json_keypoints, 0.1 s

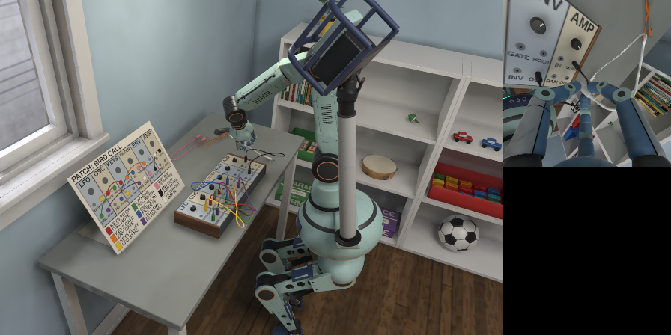R 288 -157 904, -14 -50 -85, -27 -81 52, 12, tips 0 -19 148, 11 3 146, -11 2 146. Base. Camera 155 1247 1787, 6 -81 -58, -99 -12 7
{"arm": {"points": [305.7, -96.8, 1005.9, 292.7, -144.4, 895.4, 284.1, -170.3, 912.2], "thumb": [0.0, -19.0, 148.0], "index": [11.3, 2.7, 146.4], "middle": [-11.0, 2.5, 146.2]}, "base": [0.0, 0.0, 0.000]}

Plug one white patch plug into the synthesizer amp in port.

{"arm": {"points": [325.4, -73.9, 961.7, 296.4, -143.1, 867.5, 289.7, -156.0, 881.2], "thumb": [0.0, -18.1, 148.0], "index": [-5.5, -1.4, 137.6], "middle": [5.8, -1.9, 136.8]}}
